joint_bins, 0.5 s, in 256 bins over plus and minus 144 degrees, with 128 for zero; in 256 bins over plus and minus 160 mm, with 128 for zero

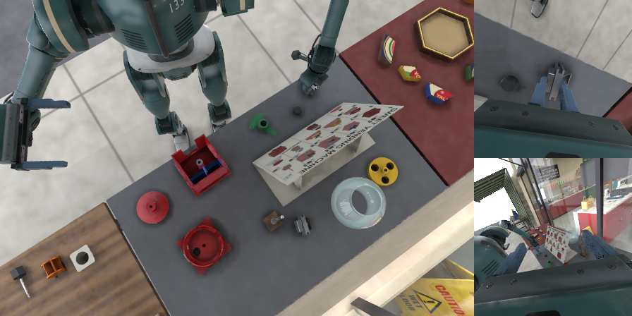R joints 37 43 13 113 -58 82 -20, 390 -219 538, 20 98 -7, 98 -21 -8, 110. L joints 56 101 -107 119 -113 44 -124, 195 463 45, -2 0 -100, -50 87 1, 24. Torso joints 502. Base. Camera 668 72 1145, -23 6 -97, 24 97 0

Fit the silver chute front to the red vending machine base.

128 128 128 128 128 128 128 255 128 130 130 130 130 130 126 0 128 128 128 128
